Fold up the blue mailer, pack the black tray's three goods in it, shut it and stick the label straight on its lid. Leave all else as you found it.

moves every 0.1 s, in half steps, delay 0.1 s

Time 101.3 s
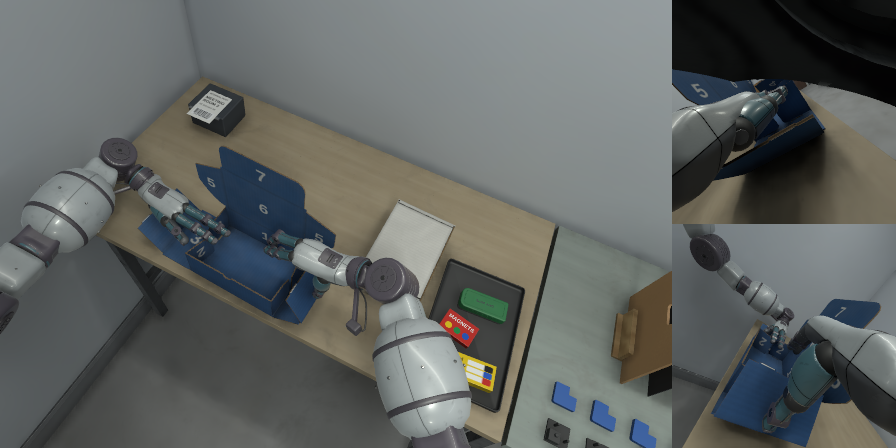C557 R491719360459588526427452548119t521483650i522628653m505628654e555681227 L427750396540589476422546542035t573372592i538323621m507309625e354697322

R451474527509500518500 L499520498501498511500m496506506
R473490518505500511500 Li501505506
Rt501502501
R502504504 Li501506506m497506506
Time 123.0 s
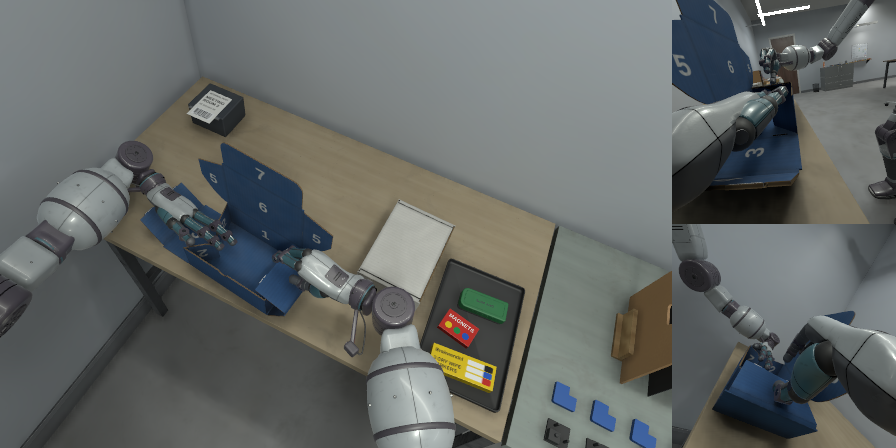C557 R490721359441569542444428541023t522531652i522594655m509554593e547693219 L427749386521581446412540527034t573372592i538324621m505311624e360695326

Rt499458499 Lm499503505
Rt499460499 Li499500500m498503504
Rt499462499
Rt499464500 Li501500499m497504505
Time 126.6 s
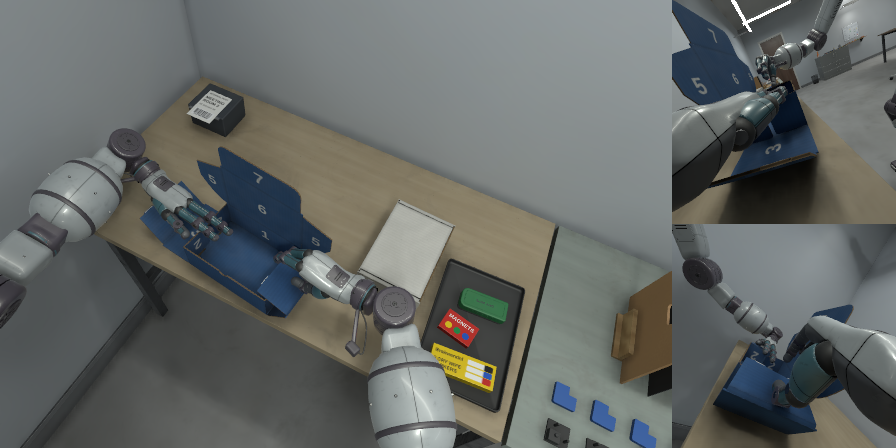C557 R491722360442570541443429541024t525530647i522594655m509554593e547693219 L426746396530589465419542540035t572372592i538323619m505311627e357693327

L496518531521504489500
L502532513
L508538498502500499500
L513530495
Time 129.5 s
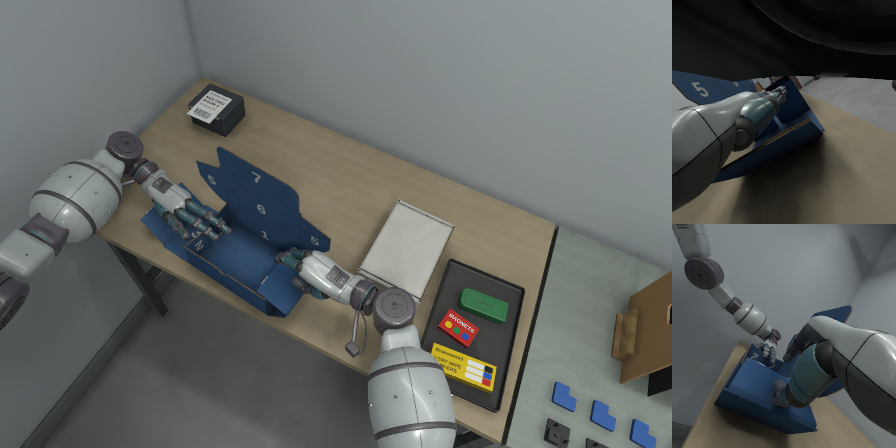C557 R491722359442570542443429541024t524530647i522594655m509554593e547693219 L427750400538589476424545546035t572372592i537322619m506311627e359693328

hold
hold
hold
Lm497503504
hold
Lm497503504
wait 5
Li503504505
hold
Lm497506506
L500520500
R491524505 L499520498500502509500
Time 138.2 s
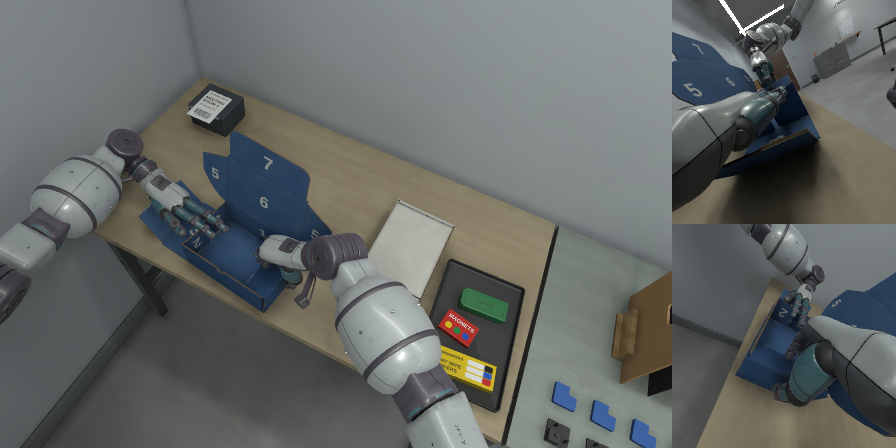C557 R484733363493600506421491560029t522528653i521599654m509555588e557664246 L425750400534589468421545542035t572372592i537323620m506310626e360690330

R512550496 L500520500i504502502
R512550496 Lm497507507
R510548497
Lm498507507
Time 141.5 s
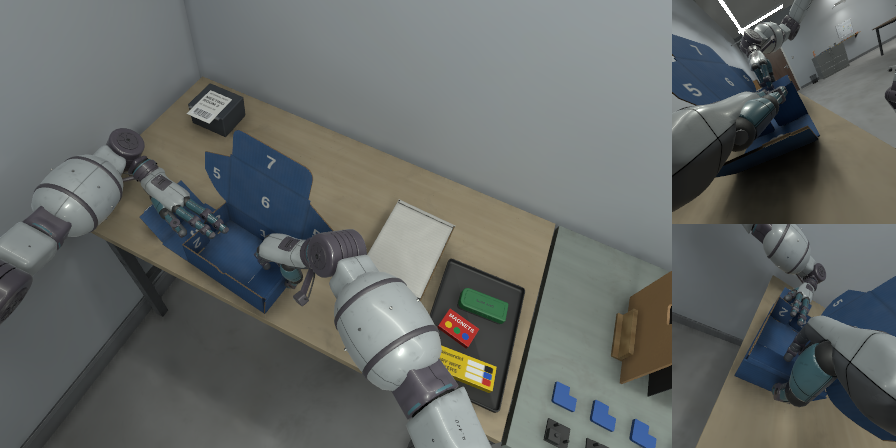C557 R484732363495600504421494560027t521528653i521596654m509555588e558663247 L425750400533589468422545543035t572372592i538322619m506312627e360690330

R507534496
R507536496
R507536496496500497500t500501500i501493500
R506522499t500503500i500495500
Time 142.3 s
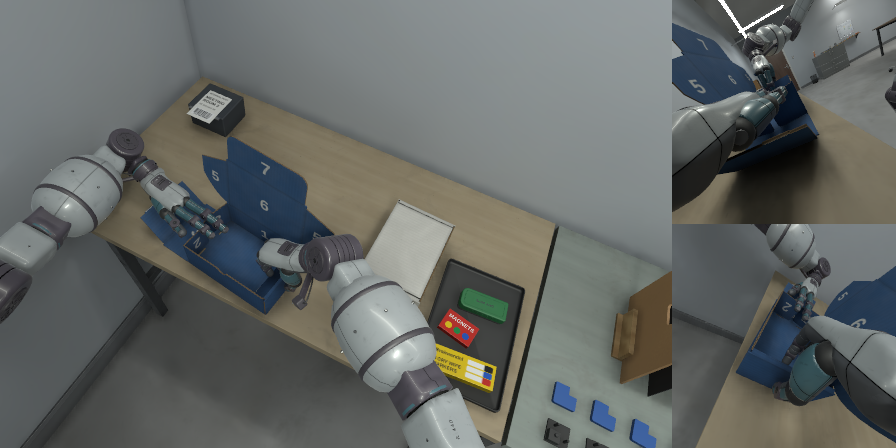C557 R484737363497600504420495560021t522530653i523585654m509556585e556665248 L424751400533589468421545543034t572372592i537323620m506311626e360690330

Rt501508499i501494499m500498503 Li502504505
Rt501510498i501493499 Li501504504
Ri501494499m500499500
Rt500512498i500494499 L501508497i500501501m499502502
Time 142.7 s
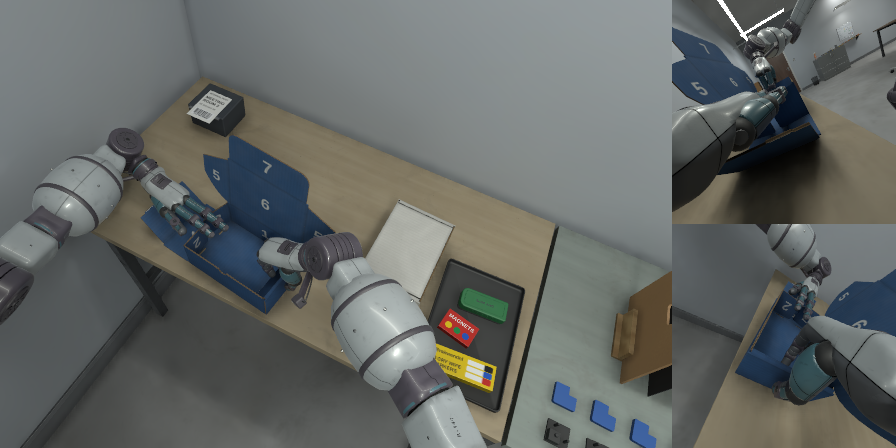C557 R484737364498600504420496560017t522530653i523580653m509555587e556665248 L425750401535588468422546543032t572372592i539326623m505312628e361690331

Rt501514497i501494499 Li500501501
Rt501516497m500499499 Li500500501
Rt501517497i501495499m500499498 Li500499500m499500500
R503510496500502504500t501517496 L500512496499500507500i499498499m499500500
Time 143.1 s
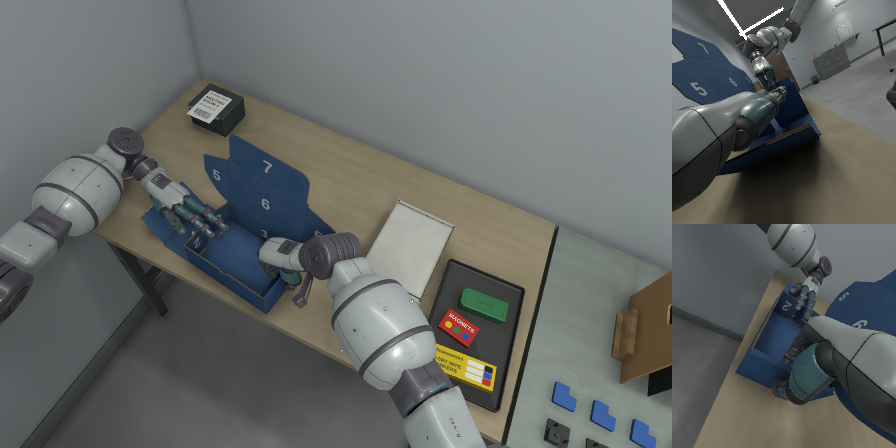C557 R484737363498600503420496560014t522531653i524576653m509556587e556665248 L425750401534588468422546543032t572372592i538326623m505312628e360690331

R506522495499502507500t501518496i500495499 L497522490499500512500i499499498m500499500
R507528492t502519495 L496526488500498513500i499501501
Rt502519495i500495498m500498499 L497526490501498511500i500502502m500501501
Ri501493497m500498499 Li502502502m499502502
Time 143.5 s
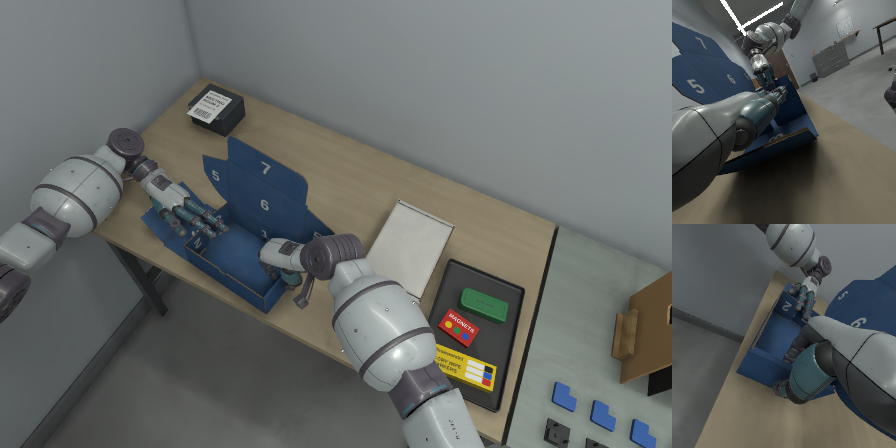C557 R484737363497600503420496560012t521533653i524573653m509558586e556665248 L424750399532589468420543542037t572372592i536321618m507307622e360690330

Lm499503503
Rt502518495i501494498m500498500 L501518497502502508500m499505506
Rt502519495i501495498 Li503504505
Rt502519495i501495498 Li504504505
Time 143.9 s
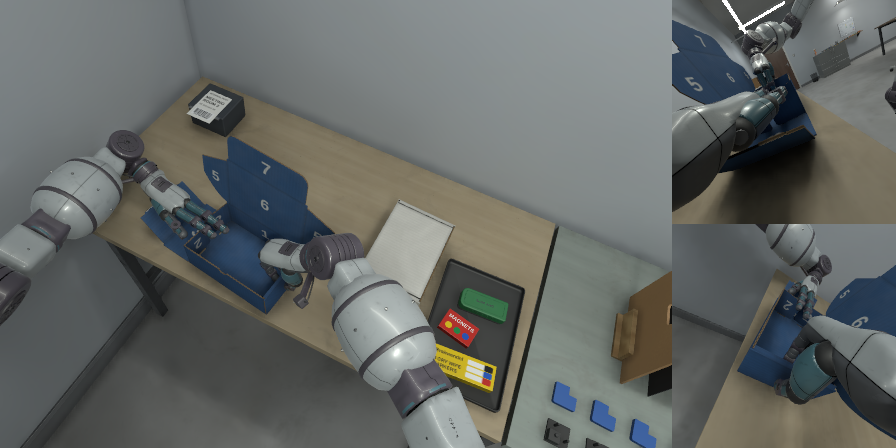C557 R485738363498600502420497560009t521535652i525569651m508560585e556665248 L424751399532589468420543542038t572372592i536320615m507307621e360691329

R503514496t503520495i501494498m500498500 Li504505506m498506508
R503506496m500498499 Li504505506m498507508
R501498497t502516496i500497499m500499499 Li504505507m497508510
R500488500t502513497i500499500 Li504505507m497509510
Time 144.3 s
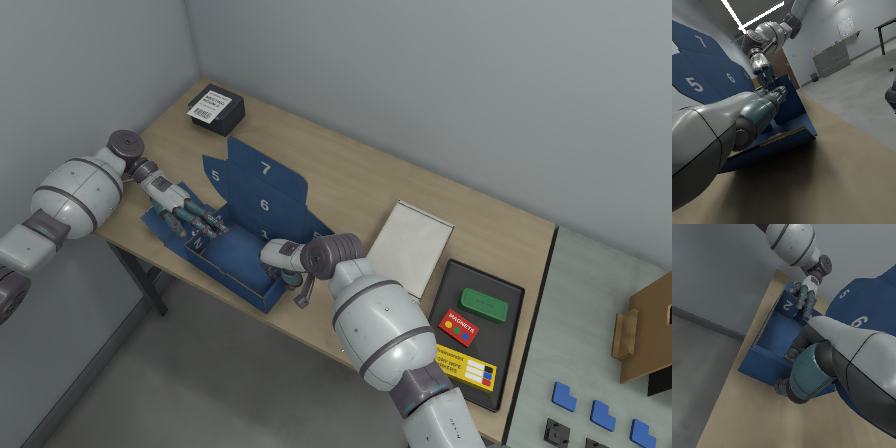C557 R485737363497600502420497560008t521536652i525569651m508561586e556665248 L424751399532589468420544542037t572372592i537320616m508308623e360691329

R500482500t502509498i500503501m500499498 Li504507508m497508510
R501478502503502505500t501505499i499506502 Li504509510m497508509
R503480501t501503500i499507502 L500520496m496507508
R505484502t501502499i499506501m500498498 Lm496507507
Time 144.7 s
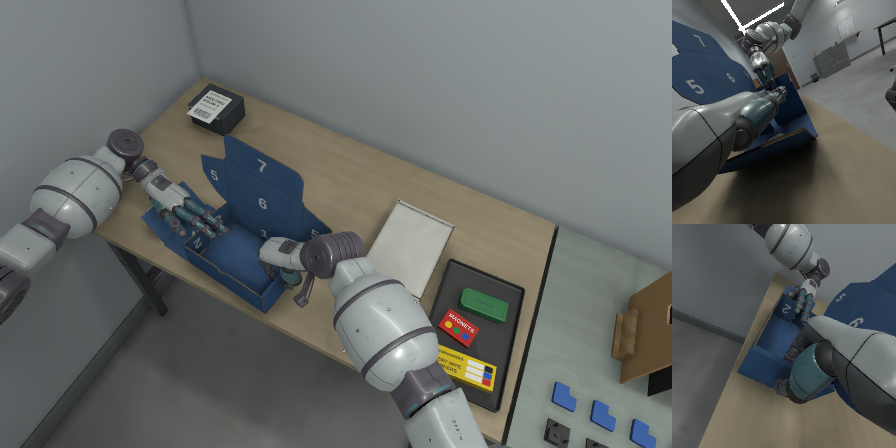C557 R484734362496600502420496560013t521534653i524574653m508561587e557665247 L424750400532589468421544542035t572372592i537322619m508311627e359691329

R505488502t501503499
Rt500507499i500496499m500497499 Lm496505505
Rt500508499i501491498 Lm495503503
Rt500514497i502484496m500498499 Li503506507
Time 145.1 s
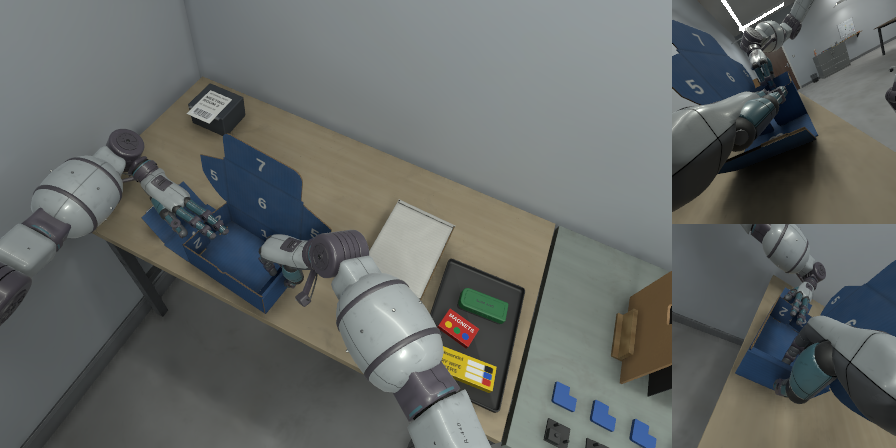C557 R485732362495600503421494561013t521535653i524578653m508559585e558664246 L425751399532589468421544542033t572372592i538322619m507313629e360690330

Rt501517496i503483495m500499498
Rt501514496i502491497m500499497 Lm495503503
Rt500510498i500500501 Lm495502503
Rt500507498i499503501m500499498
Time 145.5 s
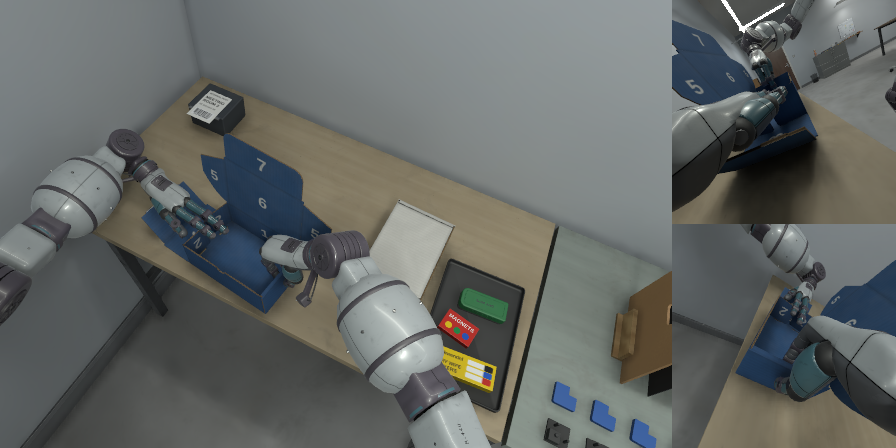C557 R485732362495600503421494561004t521539652i526568651m508558582e558664246 L424751399532589468421544542034t572372592i538322618m506313628e360690330

Rt501515496i501493498m501498499 Lm495502502
Rt502526491i503482492 Li503507507m495503503
Rt503530489i504479490m500499499
Rt503531489i504479490m500500498 Li503508508
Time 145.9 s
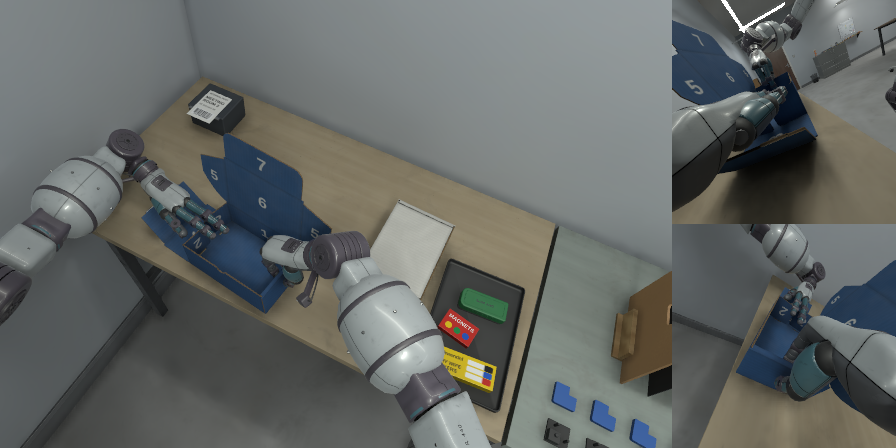C557 R485732362495600503421494561000t521541652i525566651m509556581e558664246 L425751399532589468421544542035t572372592i537322619m506311626e360690330

hold
Lm496503503
R494506505 Li504507507
R494512505 Lm496502503
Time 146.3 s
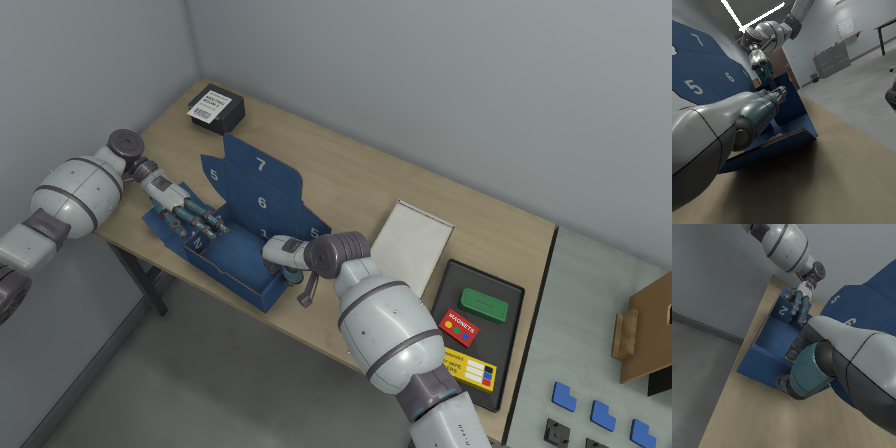C557 R486732362495600503421494561000t521542652i525566651m509556579e558664246 L425751399532589468421544542034t572372592i537324620m506311626e360690330

R494516505
R494516505e497502504 Li504506507
R494516505 Li504505506
R494516505 Lm496505506
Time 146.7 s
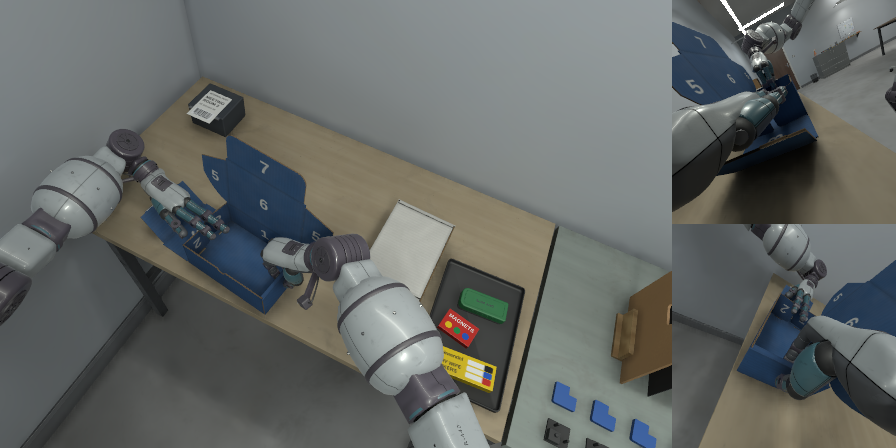C557 R486734362495600503421494561000t521542652i525565651m509556579e558664246 L425750399532589468421544542036t572372592i537324620m506308623e360690330

R494516505 Lm496506506
R494520505
R494524505 Lm497505505
R494530505t504530488i504482491
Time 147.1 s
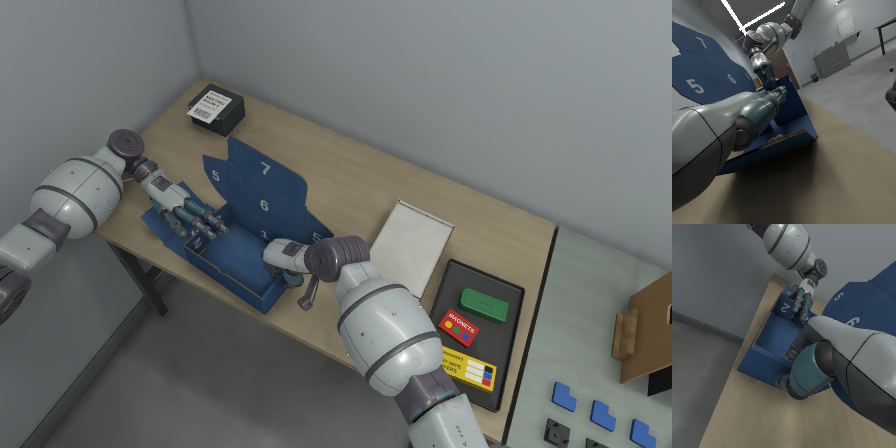C557 R486735362495600503421494561000t521543652i526565651m509556579e557665246 L425751399532589468420544542034t572372592i537323619m506311626e360690330

R494534505 Li504506507
R496538505
R496540505
Li504507508
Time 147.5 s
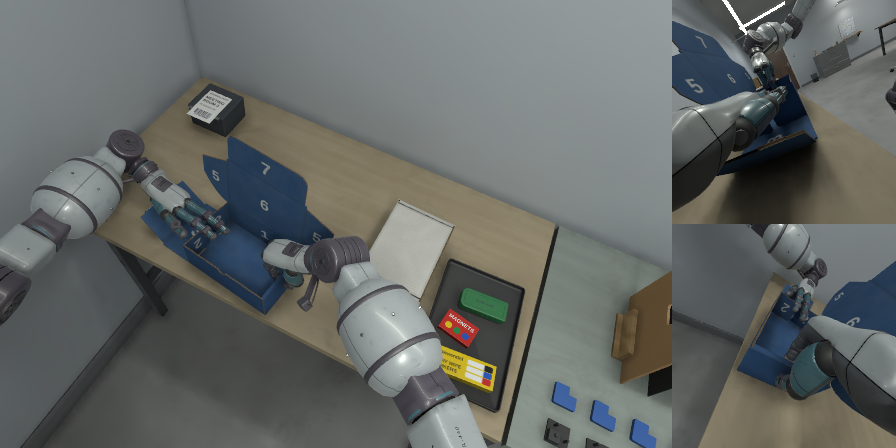C557 R486735362495600503421494561000t521543652i526565651m509556578e557665246 L425751399532589468420544541035t572372592i537321618m506311626e360690330

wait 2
R496538502505500511500 Li504509509m498502503
R500538500513500520500
R501538497517500525500
R501538497518500527500 Li505507508
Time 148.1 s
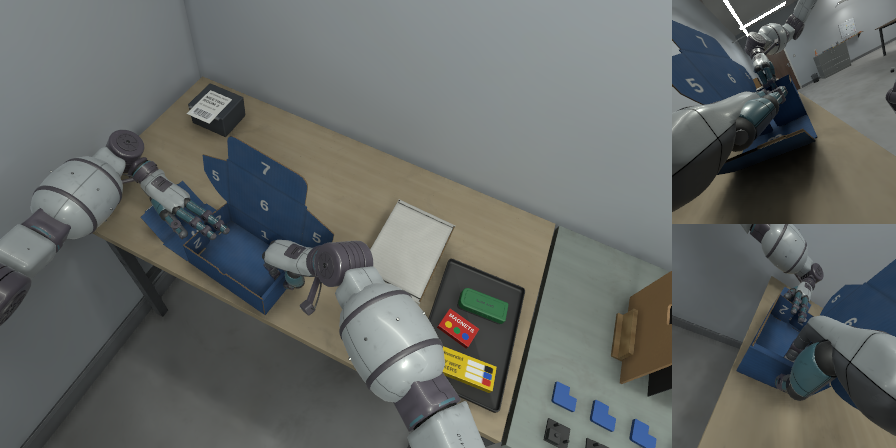C557 R486735362490599507422488561000t521542652i526565651m509557578e558667243 L424751399532589467420544541036t572372592i537323619m506309624e360690330

R501538497518500527500 Li505508508
R501538497516500528500 Li505508508m497505506
R500548500510500520500 Li505508508
R496556502e479534486 Li505507508
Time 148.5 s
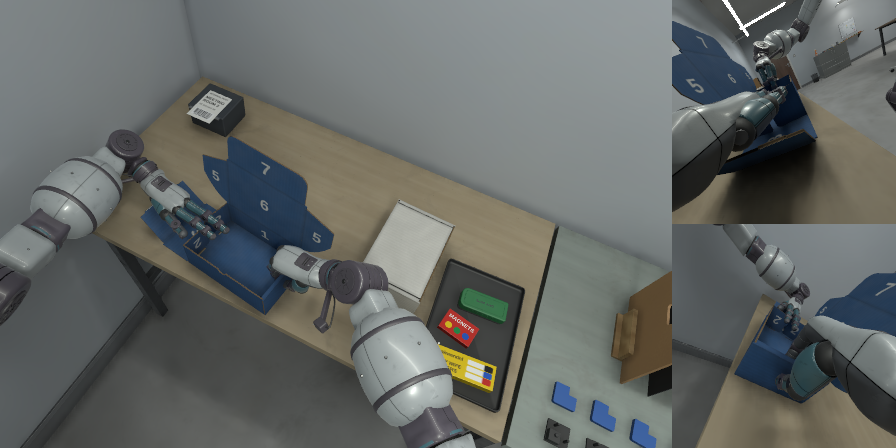C557 R487735361475595520425468558000t521543652i525567652m509558579e557675233 L424751399532589468420544541035t572372592i537324620m506309625e360690330

R495558503 Li505506507
hold
Li505506506m498504504
hold
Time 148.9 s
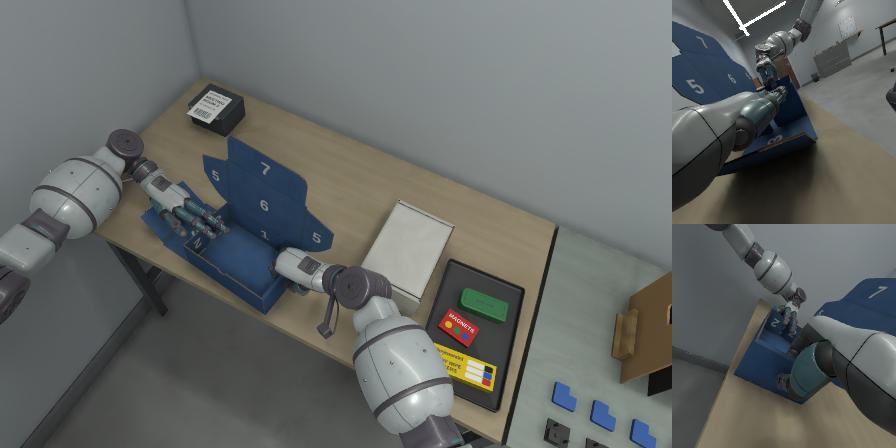C557 R487735361473594522426465557000t521544651i525568652m509559580e557676232 L425750399532589468420544541035t572372592i537323620m506310626e360690330

hold
Lm498503503
R495560503t503523492i503483493m500497500
R495568503t502518494i502487495 Li505506507
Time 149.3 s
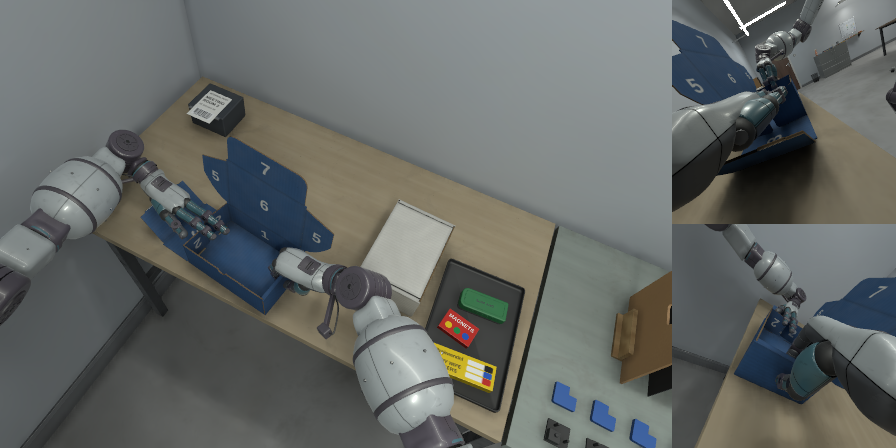C557 R487735361473594522426465557000t521544651i525568652m509559580e557676232 L424750399532589467420544541034t572372592i537323619m506312627e360690330

R495572503t502515495i501490496 L500522500
Rt502513497i501491497m500497500 L504524495m499502503
Rt502510498i501492497 L508526494
Rt502509499i501493498m500497500 L507526492m499502502
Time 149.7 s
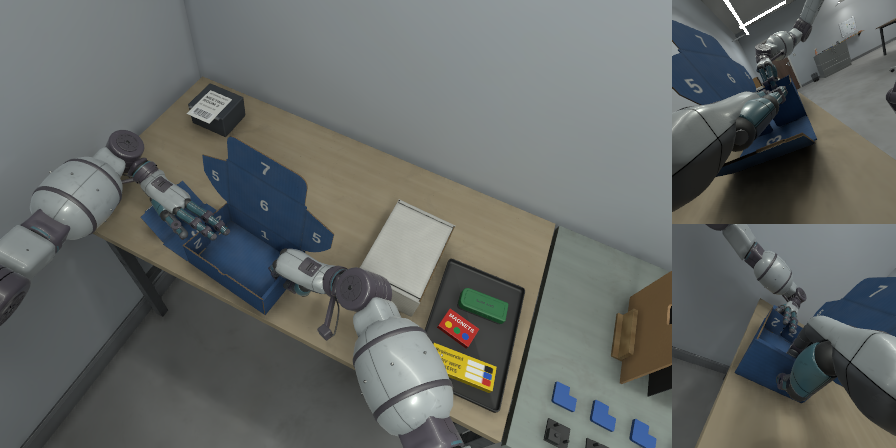C557 R487736361473593523426464557000t521545650i525569653m509560581e556676232 L425750398531589467420543541035t572372592i538321618m506312627e360690329

Ri501494498 L505526493
Rt502509498
Rt502509498i501495498 L500526500
Lm500502503
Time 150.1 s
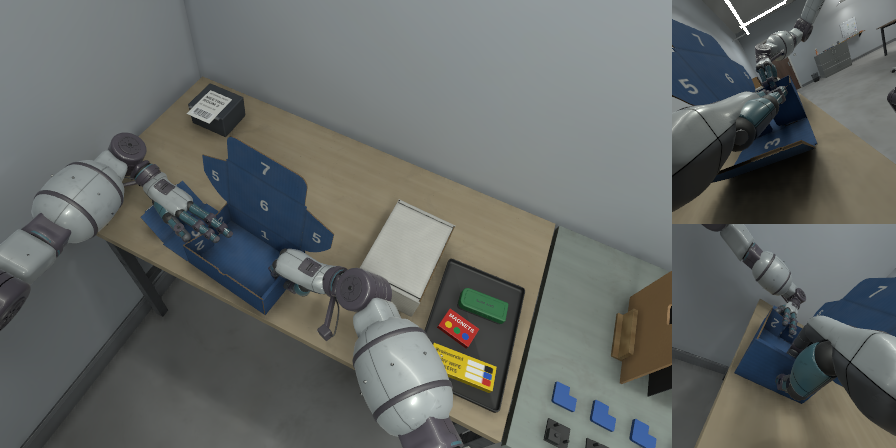C557 R487736361472593523426464557000t521544651i525569653m508560580e556677232 L427751396531589467419543540035t572372592i538321617m505312626e360692328

Rt501508498 Li505509510
hold
L496526502m500503503
Ri500496499 Li505510510
R495568503m500497500
R495570503 Li505510511m500502503
Li505510510m500502504
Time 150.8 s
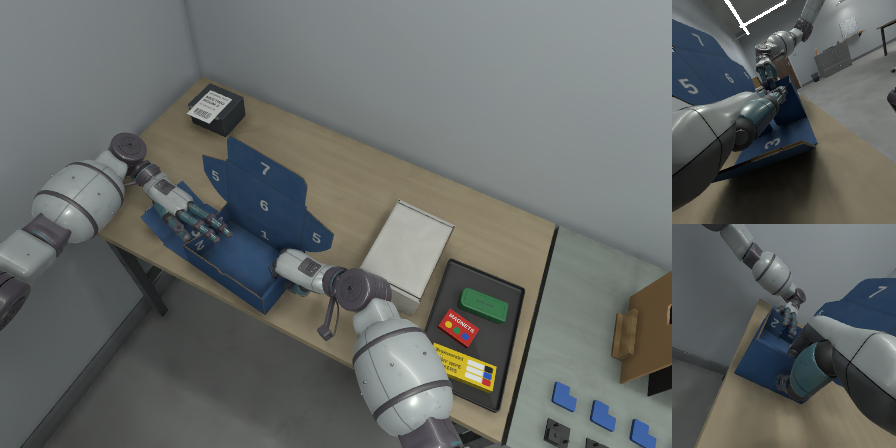C557 R487736361472593524426464556001t521543651i525569653m508560580e556677231 L427751396531589467419543541035t572372592i538322619m506311626e360692328

Lm500502503
Li505510510
Li505509509
Lm499502503
